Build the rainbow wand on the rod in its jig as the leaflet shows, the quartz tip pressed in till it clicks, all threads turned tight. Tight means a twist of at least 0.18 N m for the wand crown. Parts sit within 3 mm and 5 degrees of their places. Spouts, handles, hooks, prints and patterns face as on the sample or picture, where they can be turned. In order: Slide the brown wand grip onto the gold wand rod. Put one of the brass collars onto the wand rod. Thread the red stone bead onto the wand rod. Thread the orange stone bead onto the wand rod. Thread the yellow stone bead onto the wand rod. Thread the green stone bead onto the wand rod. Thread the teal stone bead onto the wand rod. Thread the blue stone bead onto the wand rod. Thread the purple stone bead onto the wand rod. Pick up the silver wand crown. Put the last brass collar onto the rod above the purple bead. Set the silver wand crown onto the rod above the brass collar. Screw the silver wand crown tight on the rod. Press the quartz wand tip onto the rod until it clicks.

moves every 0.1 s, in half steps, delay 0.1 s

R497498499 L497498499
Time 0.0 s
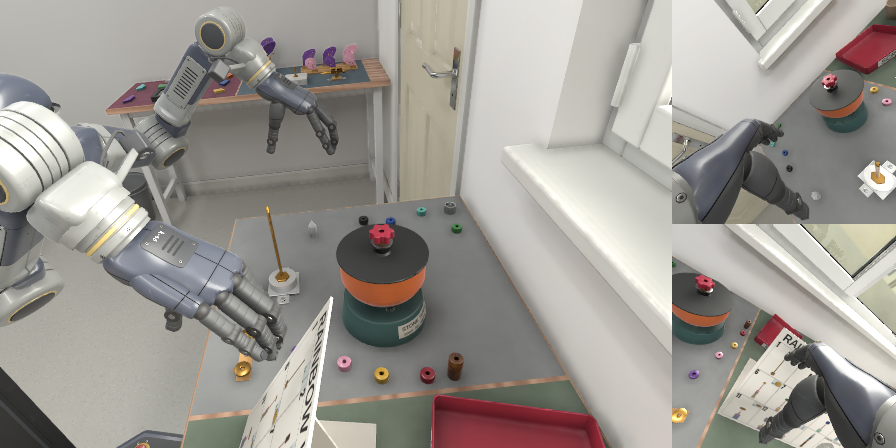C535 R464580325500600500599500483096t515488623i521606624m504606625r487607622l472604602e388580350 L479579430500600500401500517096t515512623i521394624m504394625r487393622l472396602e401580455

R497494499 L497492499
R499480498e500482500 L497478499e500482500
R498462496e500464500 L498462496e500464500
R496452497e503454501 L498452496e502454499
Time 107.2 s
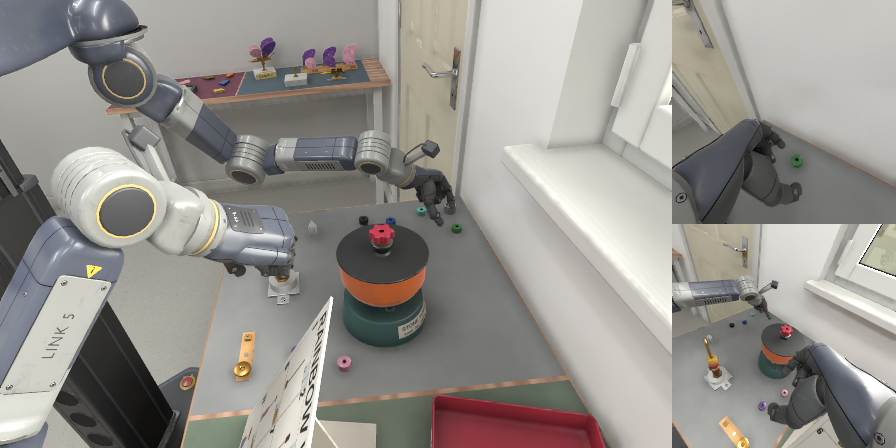C535 R470583355486593535593500538030t515516624i515577625m507544574r490540566l479539559e416589283 L555630441543587474449500414035t515487624i515418626m506457574r489460566l478461560e446597460

L515504508500488500500t500498500i500503500
Lt500493499i500508499m500500498r500500498l500500498
Lt500498500i500503500m500500501r499500500l501500500
Lt500501500i500498500m500500501r500500501l500500501
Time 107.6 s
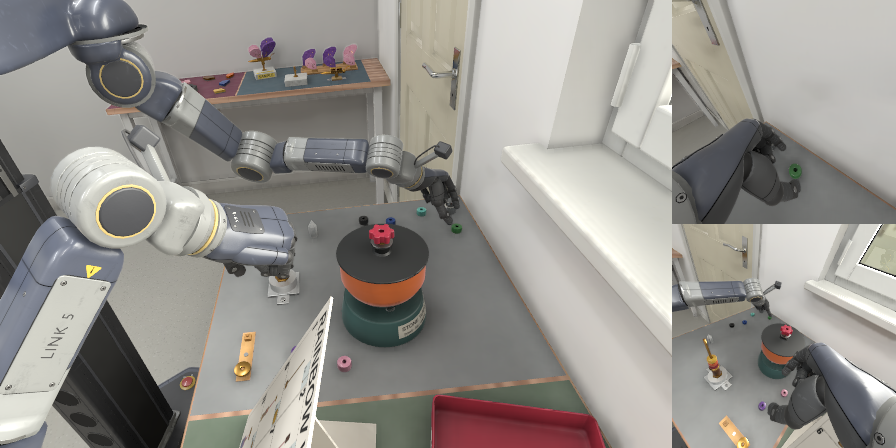C535 R470583355486593535593500538030t515516624i515577625m507544574r490540566l479539559e415589283 L557631442544587477453500412027t515483624i515424625m506457573r490460565l479461559e449595459

L498500501t500498500i500503500r500500501l500500501
L502514499t500496500i500505500
L505528497i500505500
L507532496t500496500i500505500
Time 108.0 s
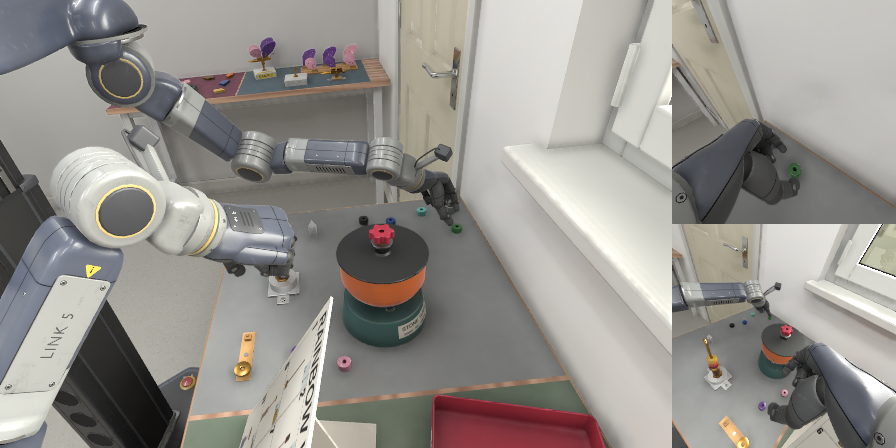C535 R470583355486593535593500538030t515516624i515577625m507544574r490540566l479539559e415589283 L558634442544587476453500412024t515481624i515427626m506457574r490460566l478461560e449595458

L506528495t500496500i500505500
L504524495i500505500
L504518498t500496500i500505500
L500510500t500496500i500505500
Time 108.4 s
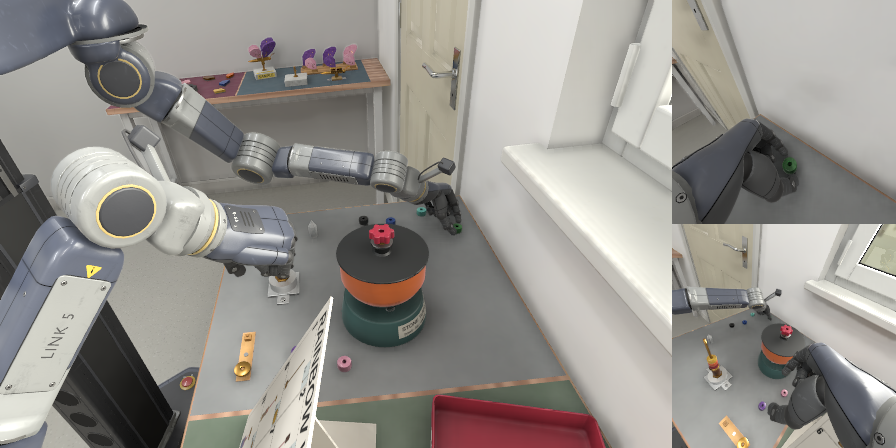C535 R470583355486593535593500538030t515516624i515577625m507544574r490540566l479539559e415589283 L560640441544587477453500412018t515477624i515432626m506457574r490460566l478461560e450595457

Lt500496500i500505500
L497500499500498500500t500496500i500506500
Lt500496500i500506500
L498498501t500496500i501506500
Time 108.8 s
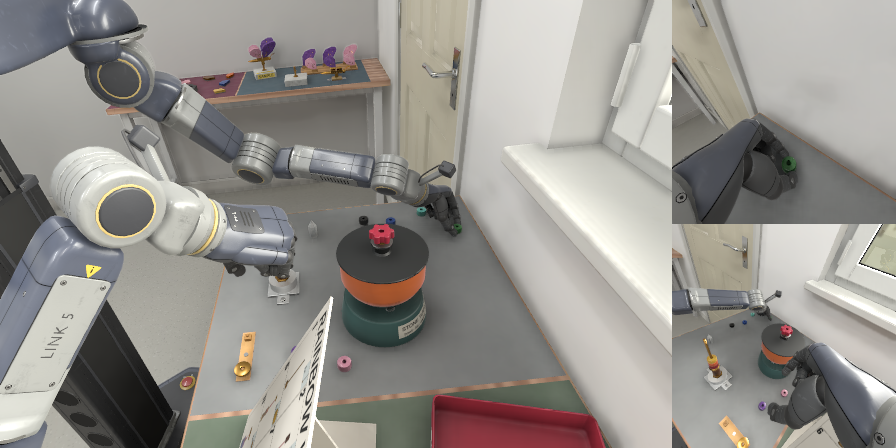C535 R470583355486593535593500538030t515516624i515577625m507544574r490540566l479539559e415589283 L560640441544587477454500411011t515473624i515437626m506457574r490460566l478461560e450595456

Lt500497500i501504499
Lt500491498i501509497m500500498r500500498l501500498
Lt501486496i502513495m500500497r500500497
Lt501491497i501508497l501499497
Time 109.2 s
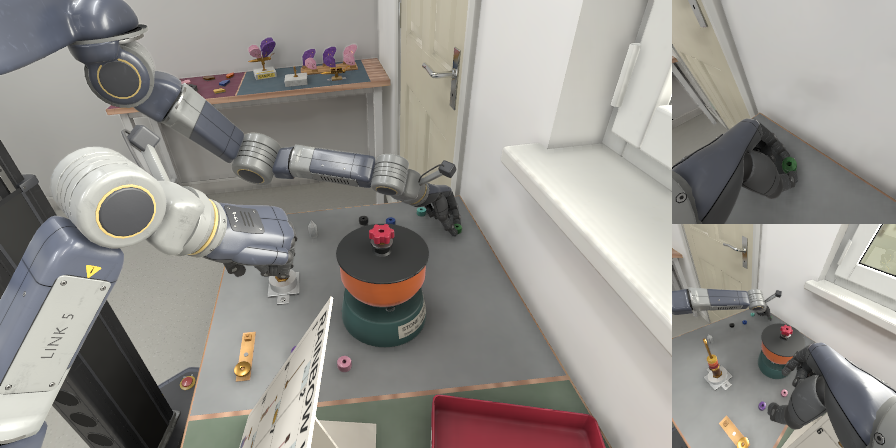C535 R470583355486593535593500538030t515516624i515577625m507544574r490540566l479539559e415589283 L560640441544587477454500411010t515473625i516439626m506457573r490460565l479461558e450595456

Lt501493498i501506498m500500497r500500497
L497494499t500494498m500500497r500500497l501500497
L495472498500502500500m500500497l500500498
L487452496500506500500m500500497r500500497l500500498
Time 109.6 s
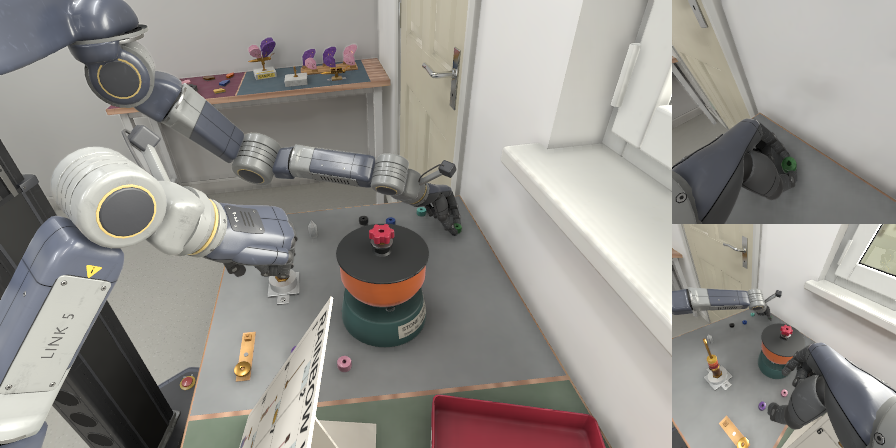C535 R470583355486593535593500538030t515516624i515577625m507544574r490540566l479539559e415589283 L559638441544587477453500412010t515473624i516439625m507456569r490460561l479461555e450595457

L466450491500518500500
L446460483500530500500t501493499m500500497r500499498l500499498e453524531
L440464480500534500500t501492499i501507498m500500497r500499498
L440466480500536500500t501491498i501509497l500499498
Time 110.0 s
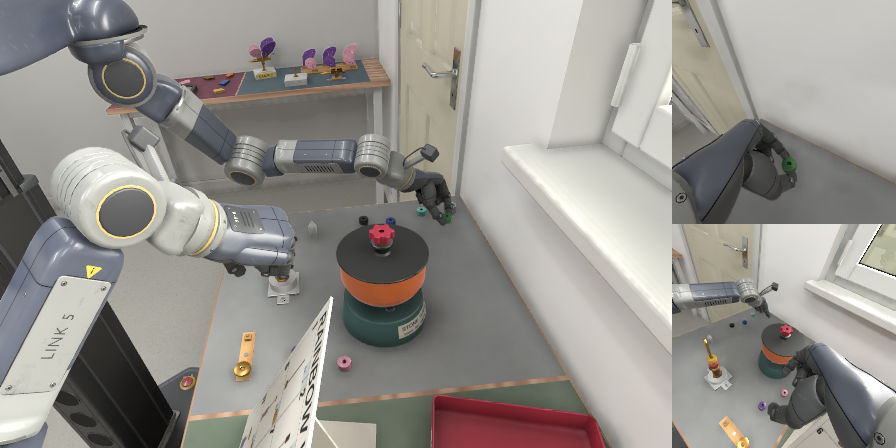C535 R470583355486593535593500538030t515516624i515577625m507544574r490540566l479539559e416589283 L550628438539587469438500422010t515473624i516439625m507456566r490459559l478460553e441600462

L439468478500536500500t501489498i501510497m500499498r500499498
L441468479500536500500t502488497i502512496m500499498
L441468479500536500500t502486496i502513496r500499499l500499499
L440468480500536500500t502485496i503515495r500499499e461508516
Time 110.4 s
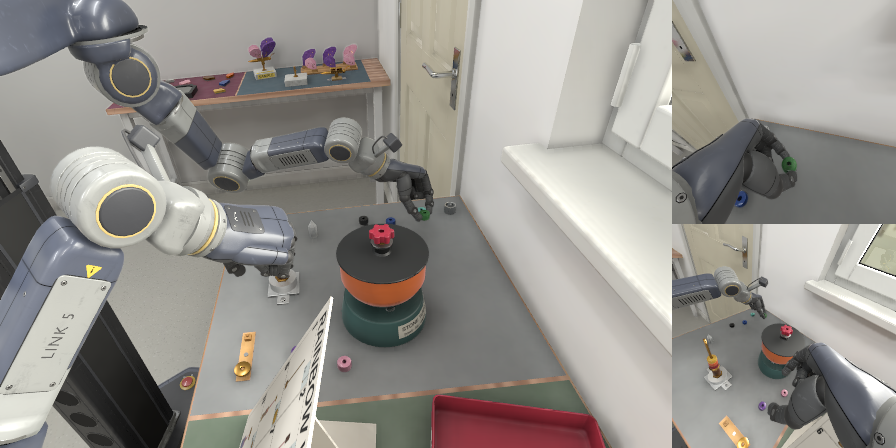C535 R470583355486593535593500538030t515516624i515577625m507544574r490540566l479539559e416589283 L536621433529587460419501441010t516472624i516439625m507455564r490459557l478459552e430604465

L439468478498536501500
L440468480498536501500i502515495r499499499
L441468479500536500500
L441468479500534500500
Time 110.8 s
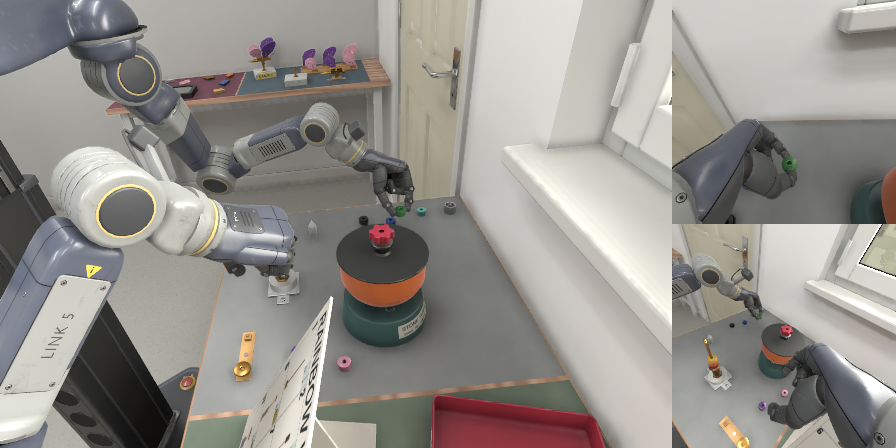C535 R470583355486593535593500538030t515516624i515577625m507544574r490540566l479539559e416589283 L523614428518587453406501465009t516472624i516439625m507455563r490458556l478458551e422606467

L441468477500534500500
L441468477501536502500e487494518
L440466480499536503500e491490523
L440466480498536501500e494492519
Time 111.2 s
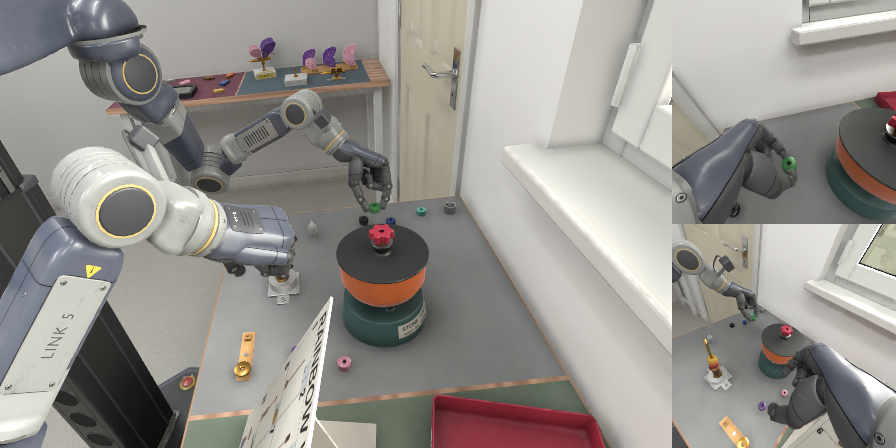C535 R470583355486593535593500538030t515516624i515577625m507544574r490540566l479539559e415589283 L509607423505587450400500491009t516472624i515439625m507455563r490458556l478458551e418605469

L441468477500536500500
L441468477500536500500
L441468477500536500500
L441468477500536500500
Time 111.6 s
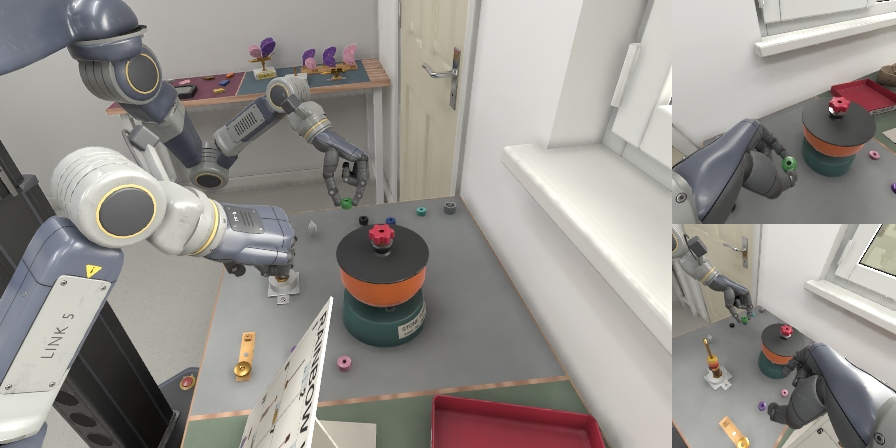C535 R470583355486593535593500538030t515516624i515577625m507544574r490540566l479539559e416589283 L496601417492587451402501518009t516472624i515439625m507455563r490458556l478458551e417604472

L441468477499534503500
L441466477499534503500
L441466477500536500500e516482523
L441468477500536500500e519480524
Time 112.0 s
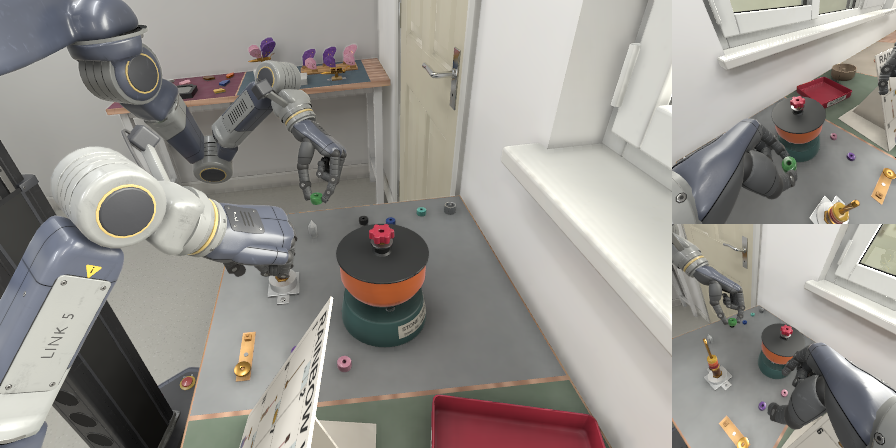C535 R470583355486593535593500538030t515516624i515577625m507544574r490540566l479539559e416589283 L483593412479587455410500544009t516472624i515439625m507455563r490458556l478458551e420601476

L441468477500536500500
L441468474498536501500
L441468474498534501500
L445472477500532500500
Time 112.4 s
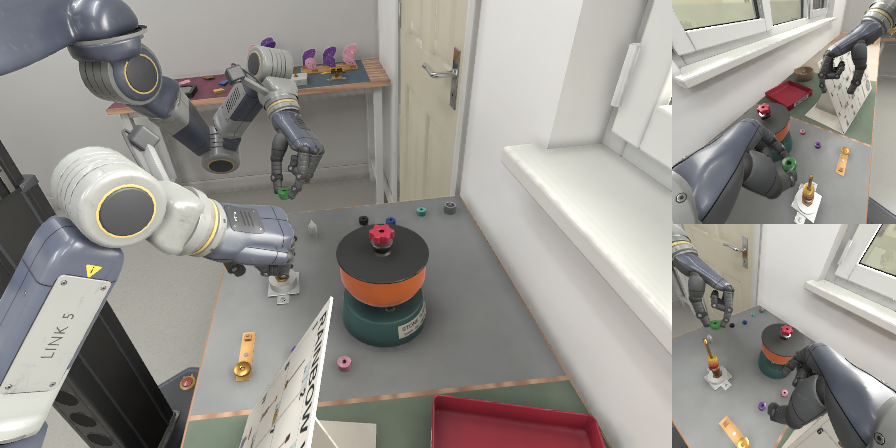C535 R470583355486593535593500538030t515516624i515577625m507544574r490540566l479539559e416589283 L469586407467587462425500566009t516472624i515439625m507455563r490458556l478458551e425598479

L460494485501522502500t500488497i502512496
L480516492499512503500t500493498i501508498m500499499r500499499
L492516497498504501500t500494498i501506498
Lm499500500r500499500
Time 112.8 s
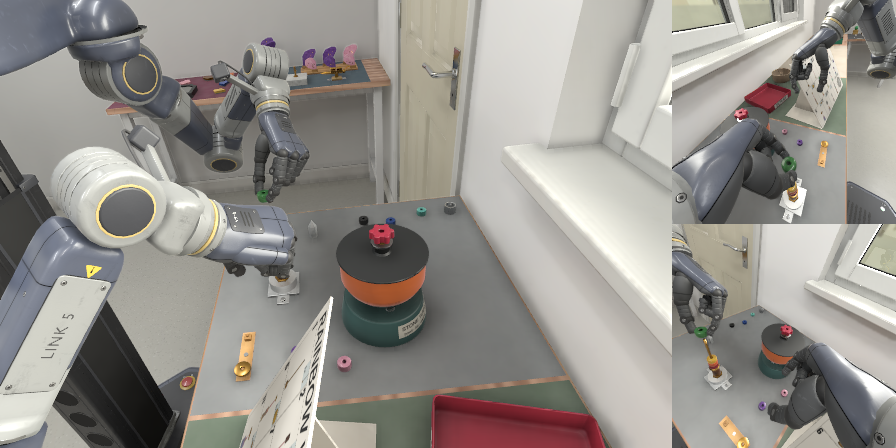C535 R470583355486593535593500538030t515516624i515577625m507544574r490540566l479539559e416589283 L464587405463586466433500574011t515472624i515439626m507455563r490457556l478458551e425598478

L498500501m500501501r500500501
Ll501501501
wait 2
L498504501
L499508503502500499500
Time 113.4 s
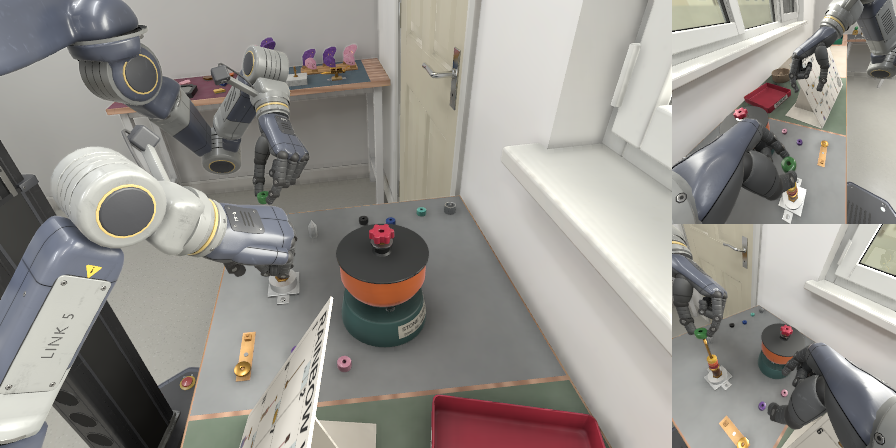C535 R470583355486593535593500538030t515516624i515577625m507544574r490540566l479539559e416589283 L464588405463586466433500574010t515472624i516439625m507456563r490457557l478459552e424599478

L499510503
L498512501
L497512499
L497512499
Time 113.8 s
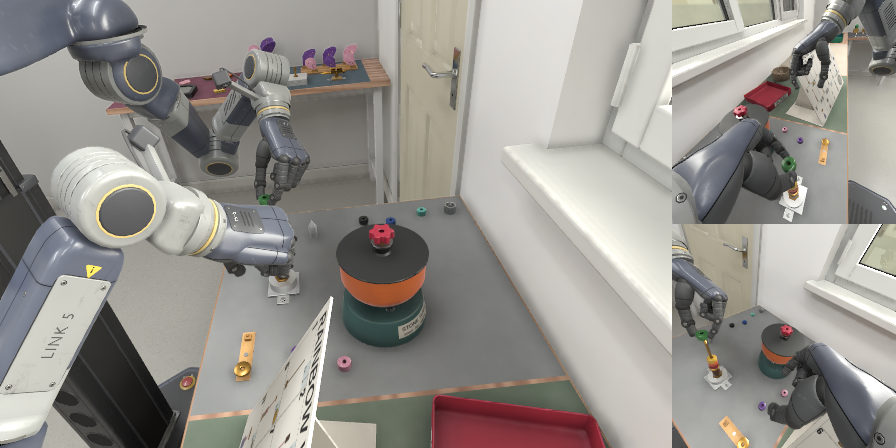C535 R470583355486593535593500538030t515516624i515577625m507544574r490540566l479539559e416589283 L464590406463587467433500574010t515472624i516439625m507456563r490457557l478459552e422600477

L498518501
L498526501
L498542501e465518480
L497554499e456524471
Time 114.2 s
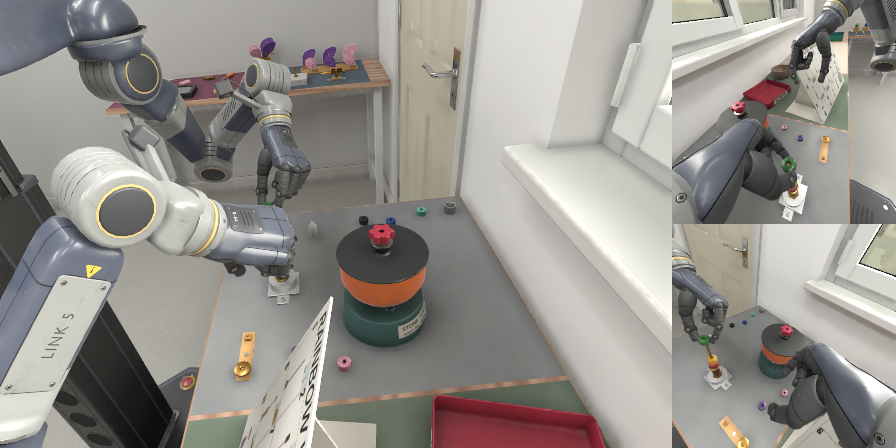C535 R470583355486593535593500538030t515516624i515577625m507544574r490540566l479539559e416589283 L464596406463587467433500574010t515472624i516439625m507456563r490457557l478459552e416604473

L498554501t501493499i501507498m500500501e456524464
L498548501t501491498i501509497e462520466
L498536501t501489498i502510497m500499500l500499499
L497524499t501493499i501506499
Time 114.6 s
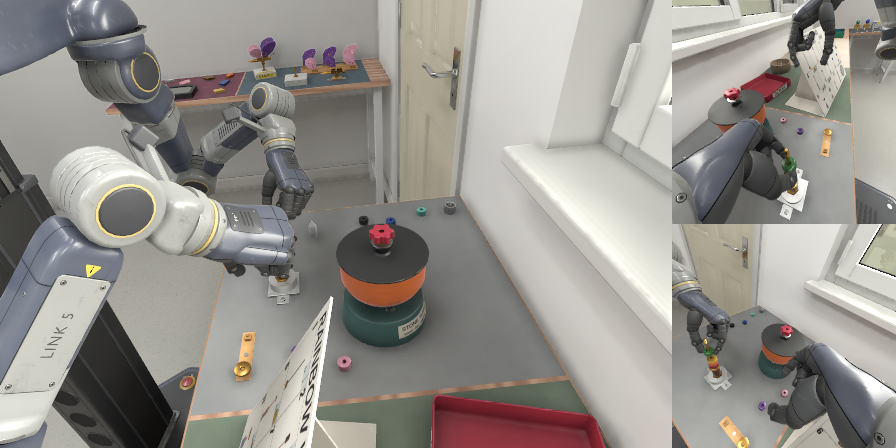C535 R470583355486593535593500538030t515516624i515577625m507544574r490540566l479539559e416589283 L464607406463587466432500574010t515472624i515439625m507456564r490457557l478459552e408608466

L497512499
hold
Lt500494499i501507498m500501501l501501501
hold
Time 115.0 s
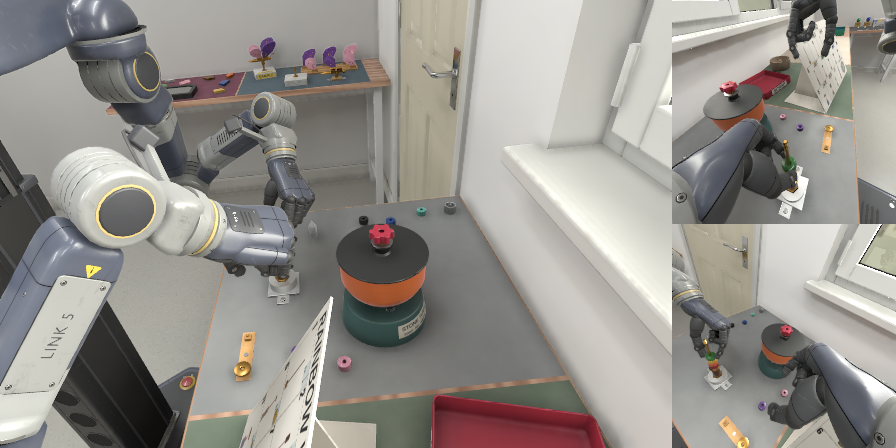C535 R470583355486593535593500538030t515516624i515577625m507544574r490540566l479539559e416589283 L464609406463587467432500574010t515472624i516438626m507455563r490457557l478458551e407609465

Lt500496499i500506498
Lt500498500i500501500m500499500l500499500
Lt501500500i500499500m500499499
Lt500502500i500497500l500499499
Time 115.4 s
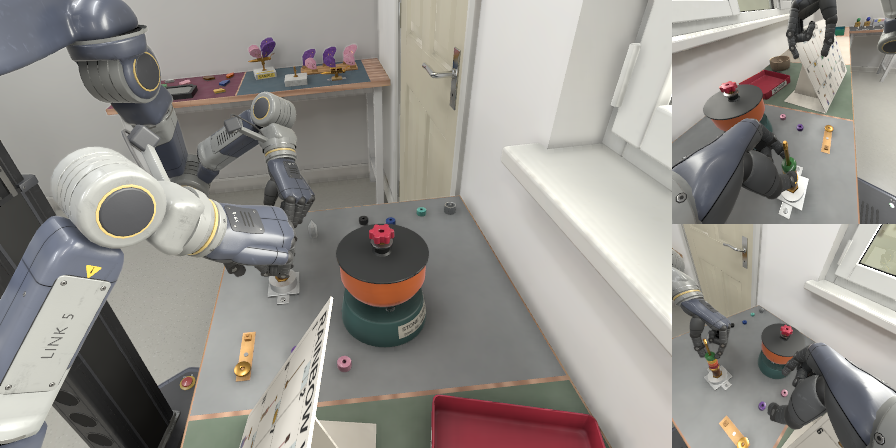C535 R470583355486593535593500538030t515516624i515577625m507544574r490540566l479539559e416589283 L464609406463587467433500574011t515473625i515438626m507455564r490457557l478458552e407609465

Lt501503500i500496500
Lt500504500i500495500
Lt500505500i500492500m500502503r500500503l500502503
Lt500502500m499500506r500502506l500501503
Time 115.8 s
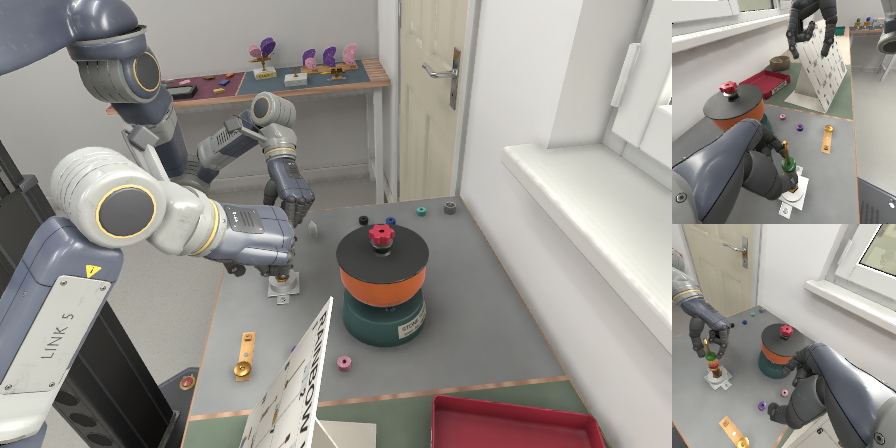C535 R470583355486593535593500538030t515516624i515577625m507544574r490540566l479539559e416589283 L464609405463587467433500574017t515476625i515433626m507455563r490457557l478458551e407609465

Lt500501500i500496500m499500506r500501504l500501504
Li500499500m500500506l501503504
Lm500501505r500500502l501502504
Ll501501504
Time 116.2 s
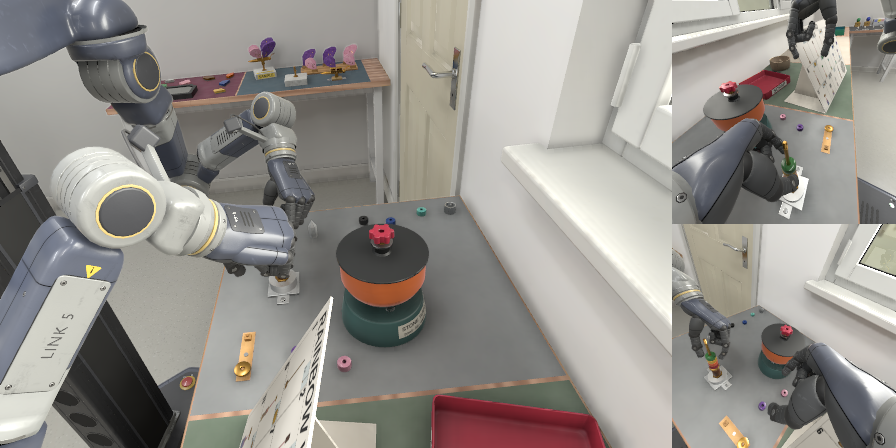C535 R470583355486593535593500538030t515516624i515577625m507544574r490540566l479539559e416589283 L464609405463587467433500574021t515478625i515428626m506456571r490458561l478461556e407609465

hold
Lm500500502r500500502
Lm500500501
L501496502t500503500i500497500
L507480510t500509500i500492500r500501501
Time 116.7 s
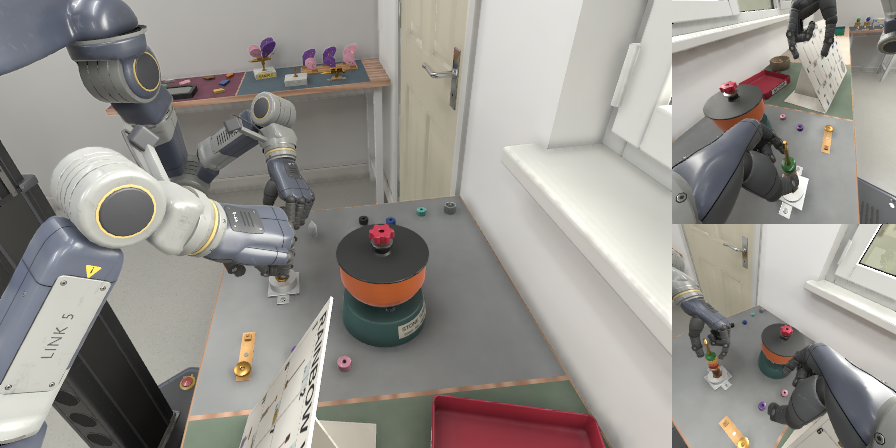C535 R470583355486593535593500538030t515516624i515577625m507544574r490540566l479539559e416589283 L464609406463587467433500574021t515478625i516428626m506457574r490459565l479461559e407609465

L516464519500498500500
L535468532500490500500r500501501
L553482545500482500500
L563504551500474500500
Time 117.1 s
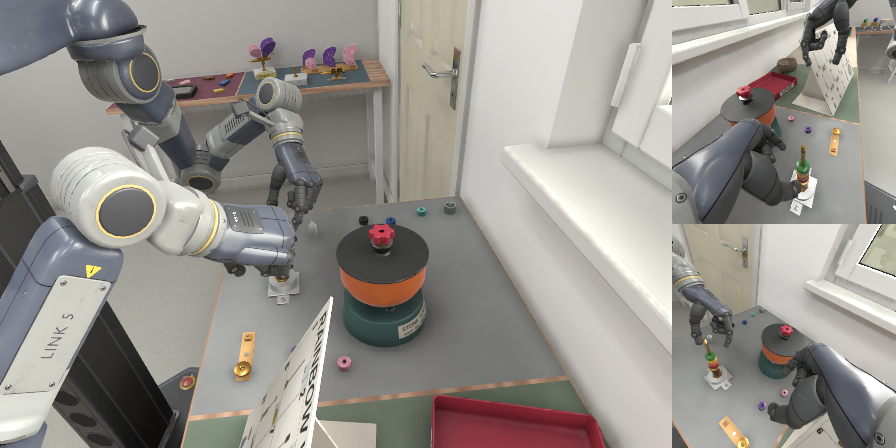C535 R470583355486593535593500538030t515516624i515577625m507544574r490540566l479539559e416589283 L472603412466587464427499569033t515487625i515420626m506457574r490460566l479461559e414604473

L568520553500468500500
L569528554499464498500
L570530556501464497500e495500503
L569528554502466499500e502496508
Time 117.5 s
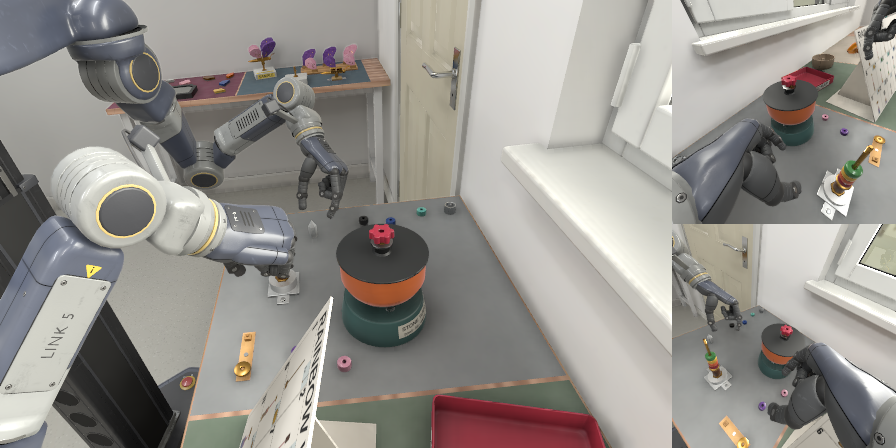C535 R470583355486593535593500538030t515516624i515577625m507544574r490540566l479539559e416589283 L488609424476587457412500548033t515487625i515420626m506457574r490460566l479461559e413604473

L569528554500466500500e505496506
L569528554500466500500
L567528555502464499500
L568528553501464497500
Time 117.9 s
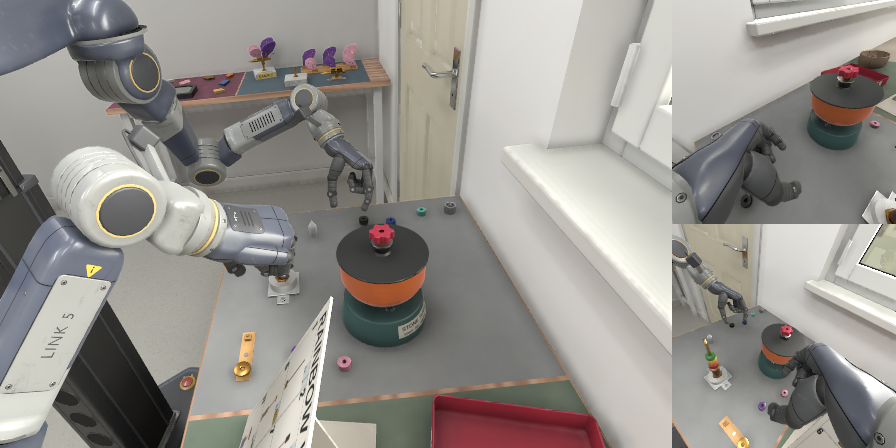C535 R470583355486593535593500538030t515516624i515577625m507544574r490540566l479539559e416589283 L504615436487587452403499524033t515487625i515420626m506457574r490460566l479461559e415603474

L568528553501466497500
L568528553500466500500
L568528553500464500500
L569528550501464497500e524490508
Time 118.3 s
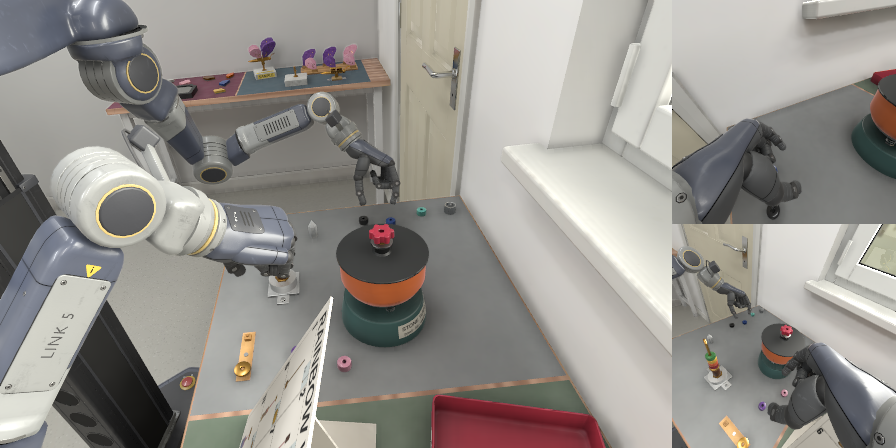C535 R470583355486593535593500538030t515516624i515577625m507544574r490540566l479539559e416589283 L520622448500587450400499498033t515487625i515420626m506457574r490460566l479461559e420602475

L569526550501466497500
L568528553502466499500
L566526549502466499500
L557522540500470500500
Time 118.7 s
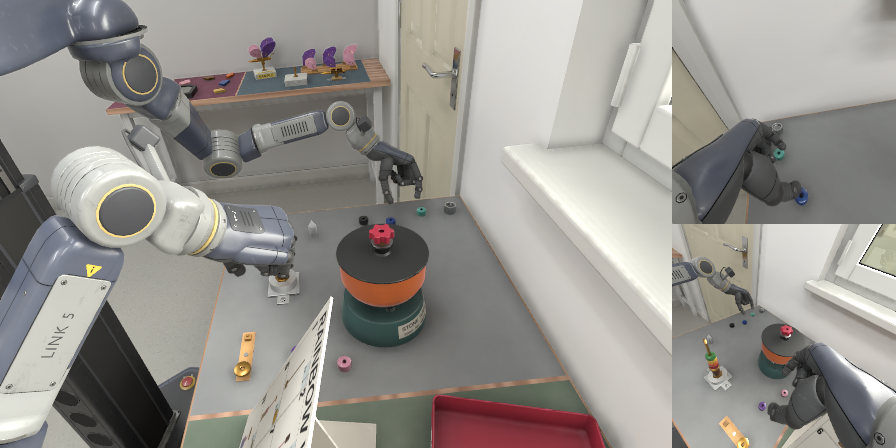C535 R470583355486593535593500538030t515516624i515577625m507544574r490540566l479539559e416589283 L536628459513587452404499473033t515487625i515420626m506457574r490460566l479461559e427599476

L543516531501476497500
L523508518501486497500
hold
hold
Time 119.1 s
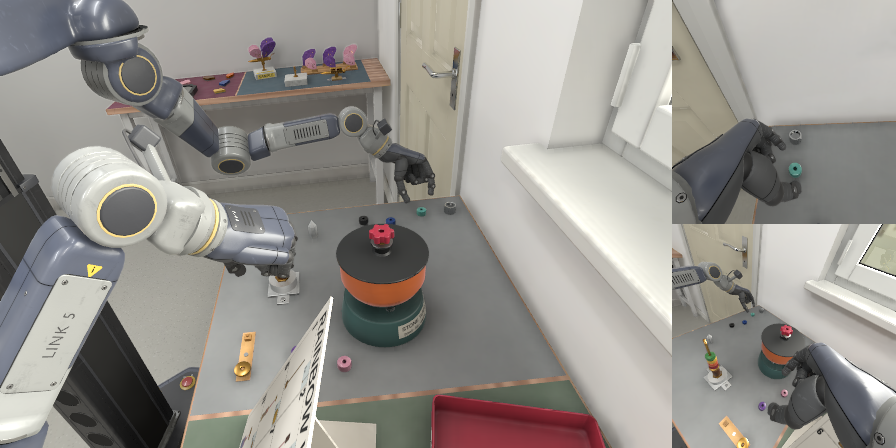C535 R470583355486593535593500538030t515516624i515577625m507544574r490540566l479539559e416589283 L542631464519587454408500462033t515487625i515420626m506457574r490460566l479461559e430598476

hold
L502514495t500494500i500504500
L504530491t500493500i500505500
L503534489i500505500
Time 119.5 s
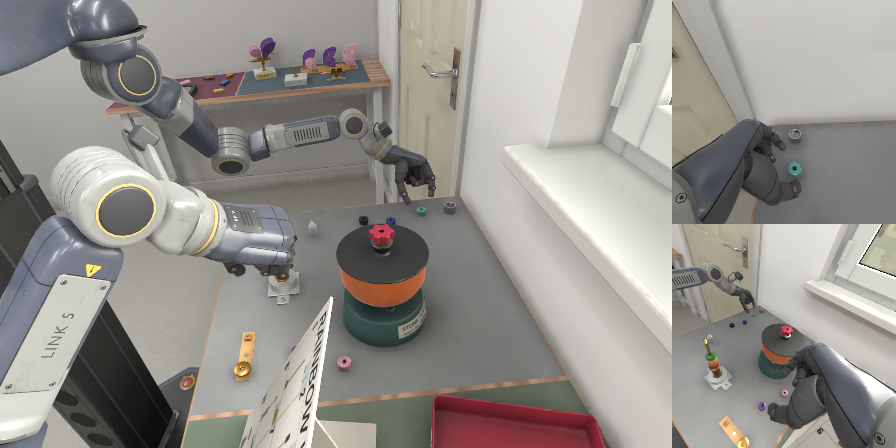C535 R470583355486593535593500538030t515516624i515577625m507544574r490540566l479539559e416589283 L543634463519587454407500462028t515483625i515423626m506457574r490460566l479461559e431599475

L503528492t500495500i500506500
L501524493t500496500i500506500
L499518494t500496500i500506500
L498510496t500496500i500506500
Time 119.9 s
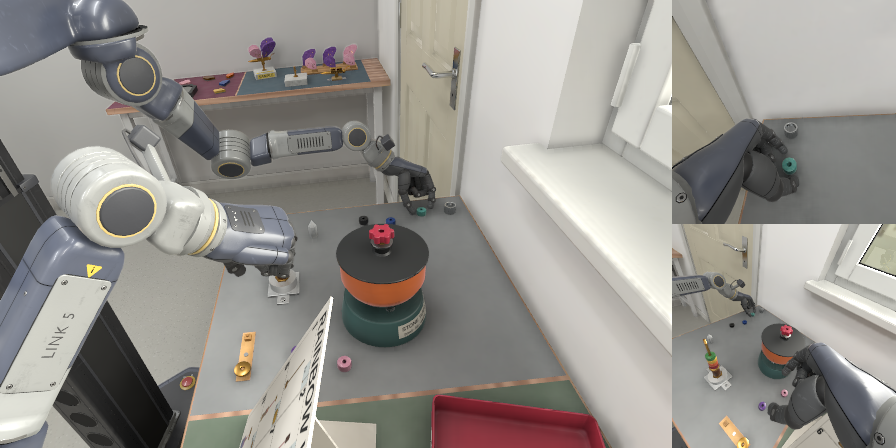C535 R470583355486593535593500538030t515516624i515577625m507544574r490540566l479539559e416589283 L544640461519587454407500462019t515478625i516430626m506457574r490460566l479461559e431599473

Lt500495500i500506500
Lt500495500i500506500
Lt500495500i500507500
Lt499494500i500507500
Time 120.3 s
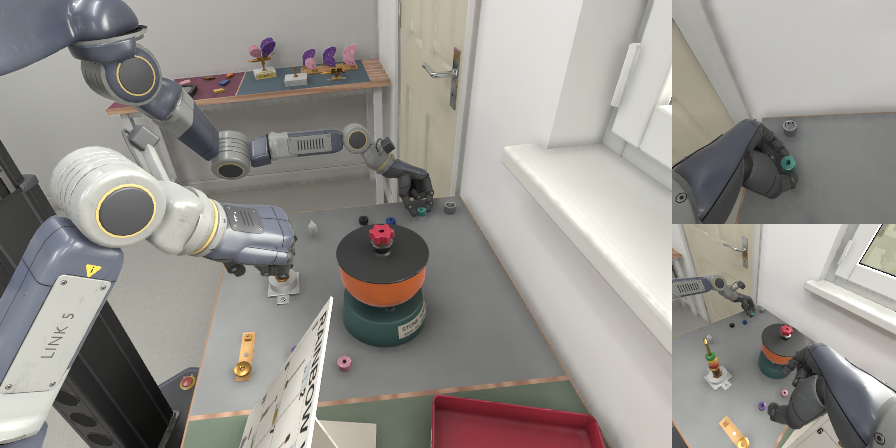C535 R470583355486593535593500538030t515516624i515577625m507544574r490540566l479539559e416589283 L544640461519587454408500462012t516473625i516436626m506457574r490460566l479461559e431600473

Lt499497500
Lt500493498i501507498
Lt501487496i502512495m500500497r500500497l500500498
Lt500489497i501509497l501500497
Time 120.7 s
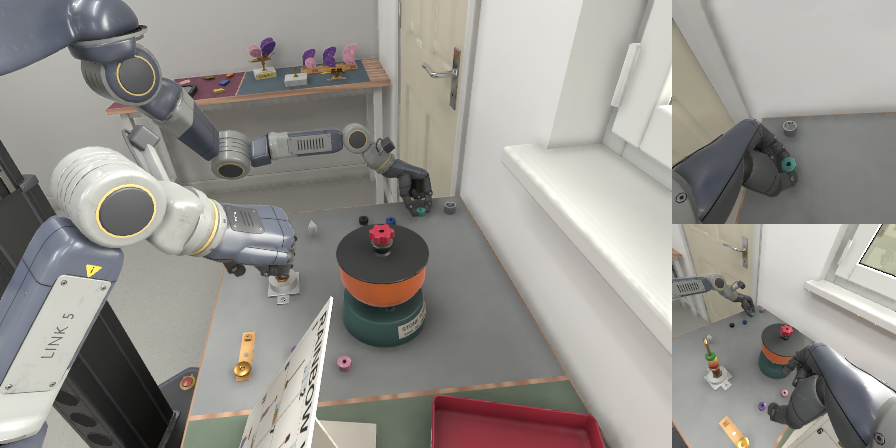C535 R470583355486593535593500538030t515516624i515577625m507544574r490540566l479539559e416589283 L544640461519587454408500462010t516472625i516439626m506457574r490460565l479461559e431600473

Lt500492498i501507498m500500497r500500497
L497494499i501507498m500500497r500500497l501499497
L494472497500502500500m500500497r500500497e499492512
L486448490500506500500m500500497l500500498
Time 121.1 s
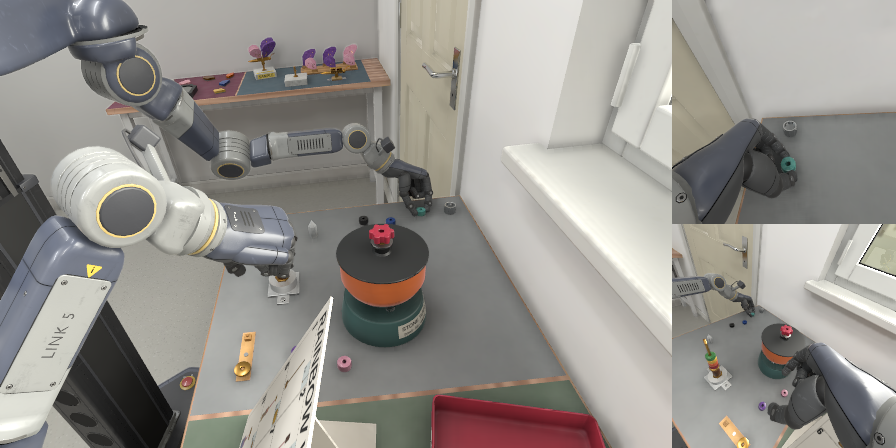C535 R470583355486593535593500538030t515516624i515577625m507544574r490540566l479539559e416589283 L543638461519587454407500463010t515472625i515439626m506456570r490460561l479460555e431599474

L459442474500514500500m500500497r500499497l500500498
L434446455500524500500
L422448446500530500500t501490497i501509497m500500497r500499498l500499498
L421450444500532500500t501489497i501510497m500500497r500499498
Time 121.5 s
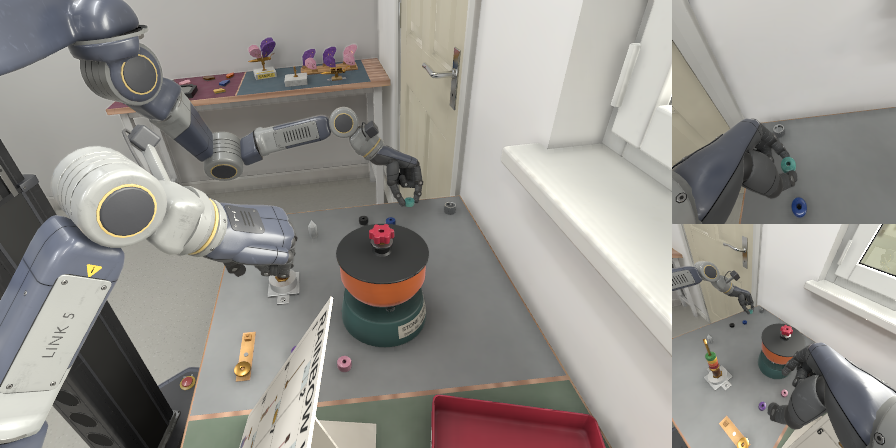C535 R470583355486593535593500538030t515516624i515577625m507544574r490540566l479539559e416589283 L531626453512587452403501477010t515472625i515439626m507456567r490459558l479460553e423602474

L421450444498532501500t501487497i502512496e469508501
L421450444498530501500t501486496i502514495m500499498l500499499e474506502
L421450444501530502500t502484496i503515495m500499498r500499499l500499499
L421450444501532502500t502484495i503516494l500499499
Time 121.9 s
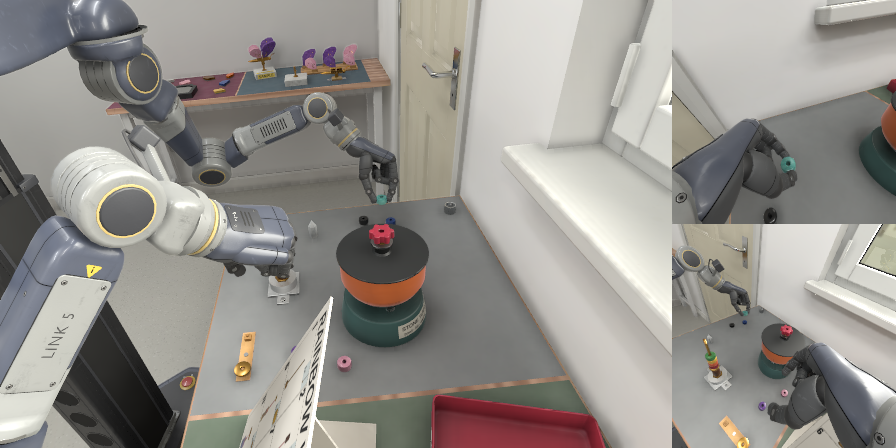C535 R470583355486593535593500538030t515516624i515577625m507544574r490540566l479539559e416589283 L514615441501587451400501499009t515472624i515439625m507455564r490458557l478459552e417604473

L420450442498532501500
L420450442498532501500r499499499
L421450444498532501500
L421450444499530503500e499492512
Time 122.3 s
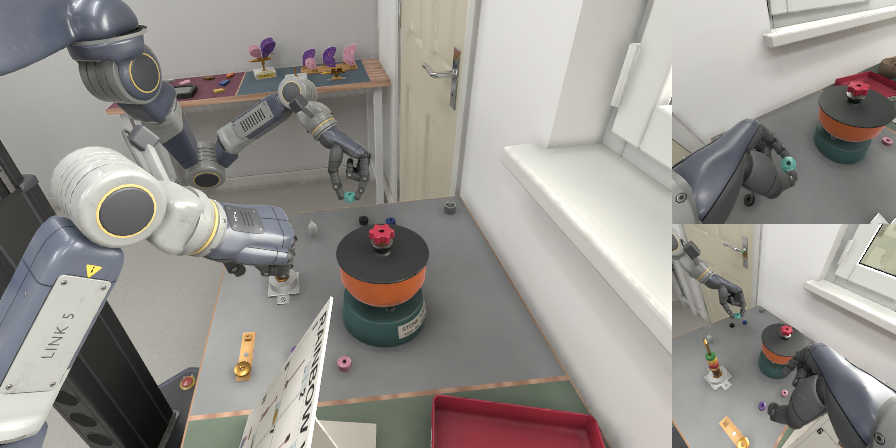C535 R470583355486593535593500538030t515516624i515577625m507544574r490540566l479539559e416589283 L497604429490587452403501522009t516472624i516439625m507455563r490457556l478458551e414605473

L421450444499530503500e506490515
L421450444500532500500e512490514
L420450442498532501500e519488515
L420450442498530501500
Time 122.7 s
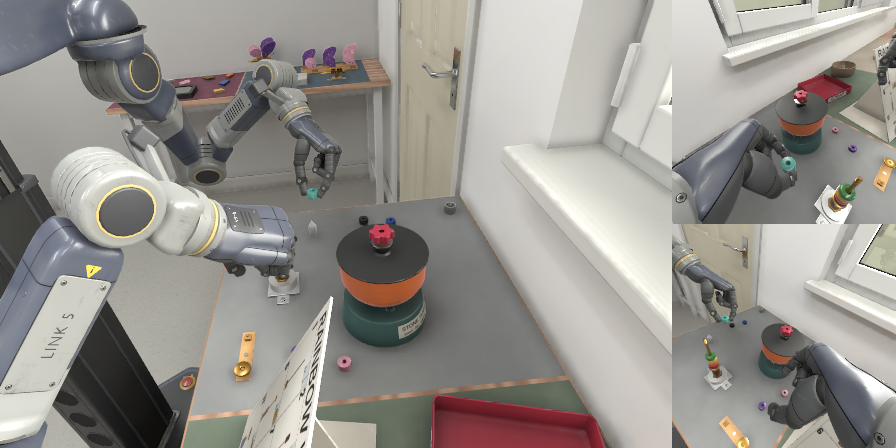C535 R470583355486593535593500538030t515516624i515577625m507544574r490540566l479539559e416589283 L479593416479587456410500544009t516472624i516439625m507455563r490457556l478458551e416603475

L425452447498530501500
L431458450498528501500
L450484465501518502500
L472510481501510502500
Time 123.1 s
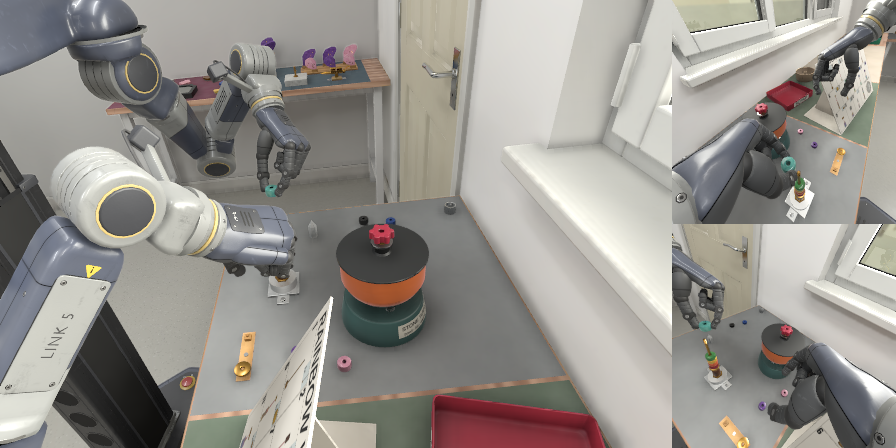C535 R470583355486593535593500538030t515516624i515577625m507544574r490540566l479539559e416589283 L465586406471587461420500559009t516472624i516439625m507455563r490457556l478458551e421600477

L487512493t502486497i502513496
L497504499t501491498i500508498
Lt501493498i500506498
Lm500500501r500500501
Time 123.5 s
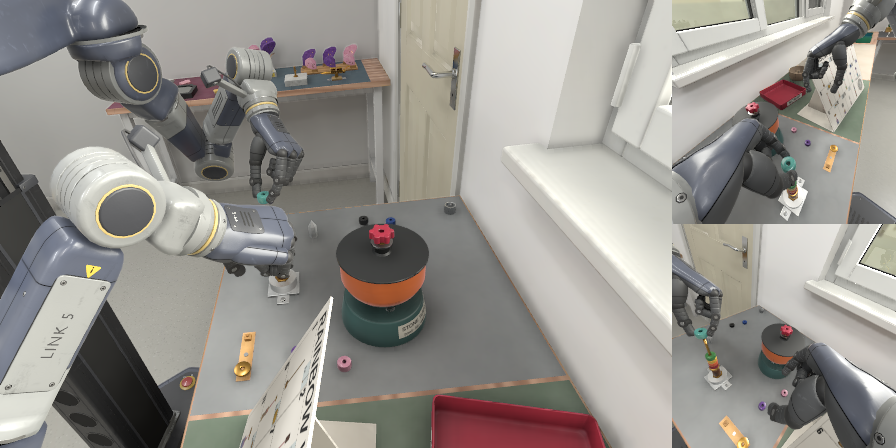C535 R470583355486593535593500538030t515516624i515577625m507544574r490540566l479539559e416589283 L464588405470587461421500561010t516472624i515438626m507455563r490457556l478458551e420601476

hold
L498504501499500498500l501500501
L498510501498500496500
L498512501
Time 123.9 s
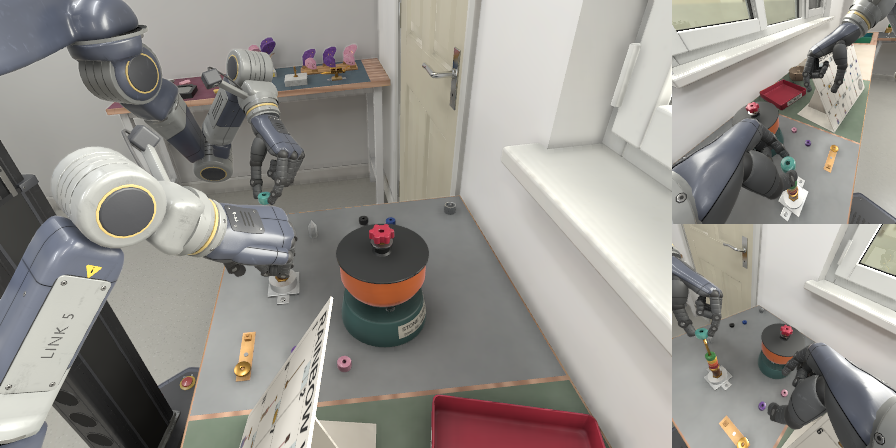C535 R470583355486593535593500538030t515516624i515577625m507544574r490540566l479539559e416589283 L464589405470587460421501561010t516472624i515438625m507455563r490457557l478458552e418603474

L498512501
L498512501
L498514501
L498526501
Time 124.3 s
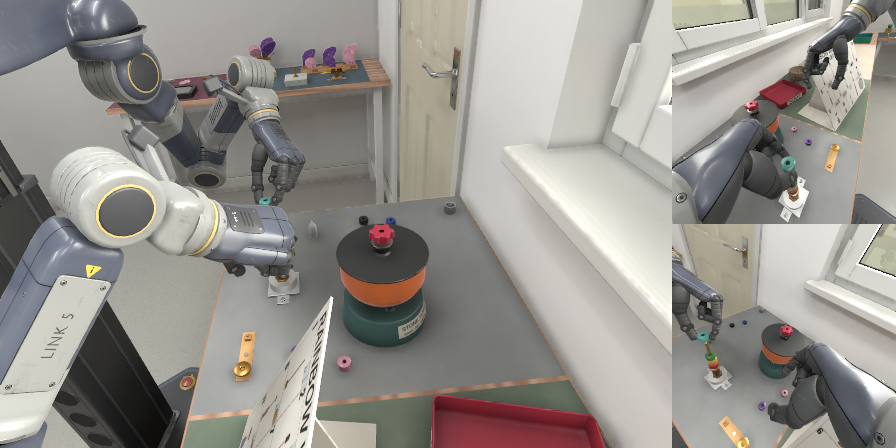C535 R470583355486593535593500538030t515516624i515577625m507544574r490540566l479539559e416589283 L464592406471587460421501561010t516472624i515438625m507455563r490457557l479458552e415605472

L497540499e460520467
L498548501e452524455
L498550501e453524445
L497540499t500491498i501509497
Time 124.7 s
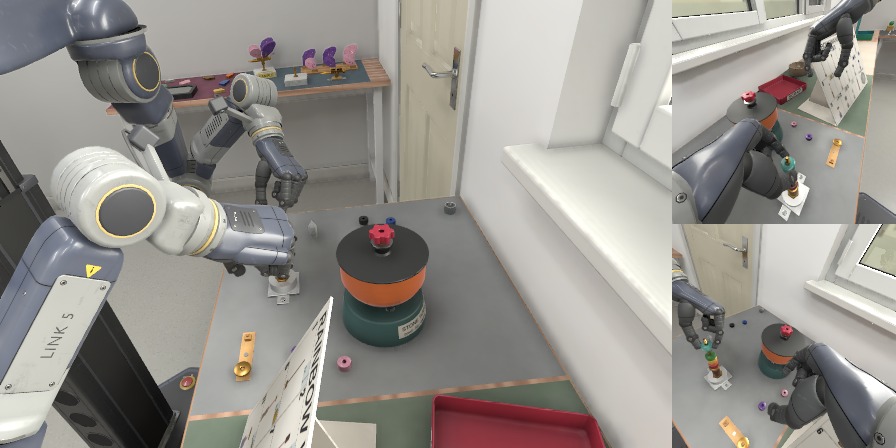C535 R470583355486593535593500538030t515516624i515577625m507544574r490540566l479539559e416589283 L464602406471587460421501561010t516472624i515438625m507455563r490457557l479458552e405610462

L497526499t501490498i502511497r500500499l500500499
L498512501t500491498i501509497
Lt500493498i501507498
hold
